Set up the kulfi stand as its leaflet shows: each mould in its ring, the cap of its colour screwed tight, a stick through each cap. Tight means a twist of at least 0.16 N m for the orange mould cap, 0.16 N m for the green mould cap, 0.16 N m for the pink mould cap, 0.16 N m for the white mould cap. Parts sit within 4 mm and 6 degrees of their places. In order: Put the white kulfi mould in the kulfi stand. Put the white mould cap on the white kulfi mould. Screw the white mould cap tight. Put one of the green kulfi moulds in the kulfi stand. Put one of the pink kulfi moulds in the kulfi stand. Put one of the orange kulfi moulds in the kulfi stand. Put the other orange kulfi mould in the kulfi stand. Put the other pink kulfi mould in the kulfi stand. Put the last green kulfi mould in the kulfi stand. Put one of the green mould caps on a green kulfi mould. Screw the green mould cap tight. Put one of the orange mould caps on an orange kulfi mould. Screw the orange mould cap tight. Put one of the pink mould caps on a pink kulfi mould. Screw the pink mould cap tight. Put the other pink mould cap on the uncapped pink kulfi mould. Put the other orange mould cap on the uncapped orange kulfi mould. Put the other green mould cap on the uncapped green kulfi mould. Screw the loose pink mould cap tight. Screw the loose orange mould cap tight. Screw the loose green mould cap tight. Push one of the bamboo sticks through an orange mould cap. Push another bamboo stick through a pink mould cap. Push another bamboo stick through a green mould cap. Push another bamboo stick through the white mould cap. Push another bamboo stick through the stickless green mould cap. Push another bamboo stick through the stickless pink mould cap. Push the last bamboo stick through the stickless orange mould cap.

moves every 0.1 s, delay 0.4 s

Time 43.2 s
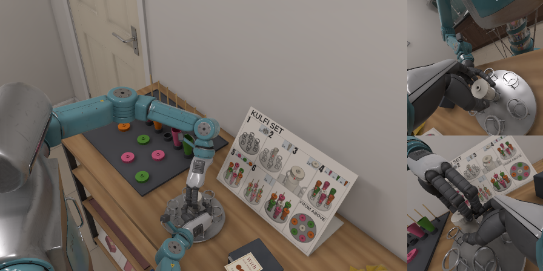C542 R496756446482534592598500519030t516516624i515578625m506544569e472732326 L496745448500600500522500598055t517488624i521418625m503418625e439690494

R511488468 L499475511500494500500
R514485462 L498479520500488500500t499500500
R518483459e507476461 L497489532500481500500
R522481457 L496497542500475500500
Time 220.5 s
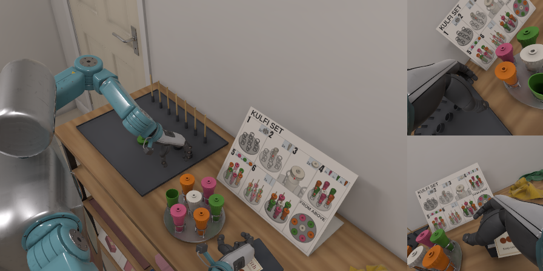C542 R523737405486544589599500516029t515516624i515577625m506544574e476694297 L477741484502600498409501458060t515491624i521416625m504416625e404682529

L473515545501505501500
L472516544501505501500
L473515544501505500500
L473515544500505500500
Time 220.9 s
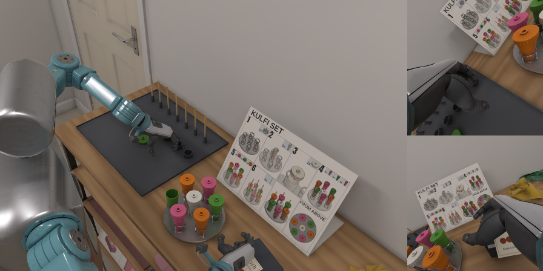C542 R523737405486544589599500516029t515516624i515577625m506544574e476694297 L466747503501600498406501466060t515491624i521416625m504416625e382684535

L475514542500505500500
L478512537501504500500
L482510529501503501500
L488507520
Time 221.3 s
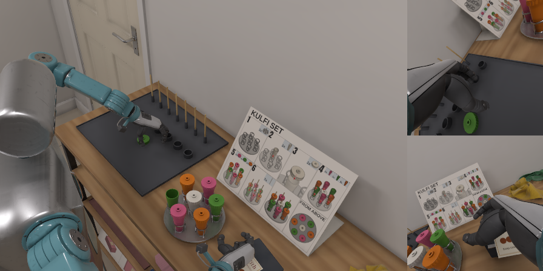C542 R523737405486544589599500516029t515516624i515577625m506544574e476694297 L454754522501600499404500473060t515491624i521416625m504416625e363684536

L494503511500501500500
L497501504
hold
hold
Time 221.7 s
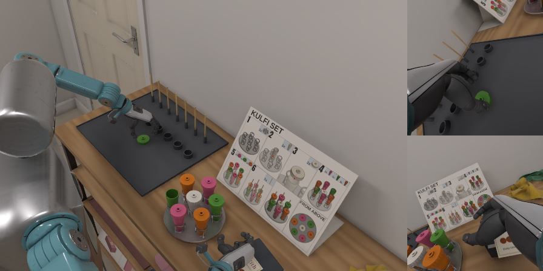C542 R523737405486544589599500516029t515516624i515577625m506544574e476694297 L444759537500600500402500479060t515491624i521416625m504416625e353684534

hold
L500504500
L500509500t500498500i500502500m500502500
L500515500t500495500i500503500m500501500e508499502
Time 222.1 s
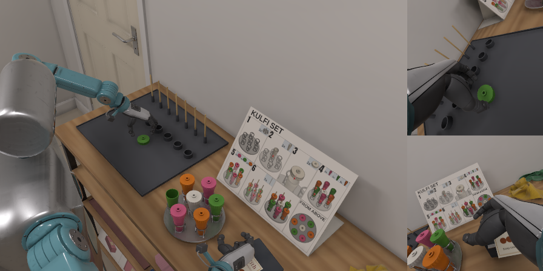C542 R523737405486544589599500516029t515516624i515577625m506544574e476694297 L442760540500600500402500480060t515491624i521416625m504416625e352684534

L500518500t500498500i500502500m500502500e509500502
L501514500t500496500i500503500e506503501
L499511500t500501500i500499500
Li500499500
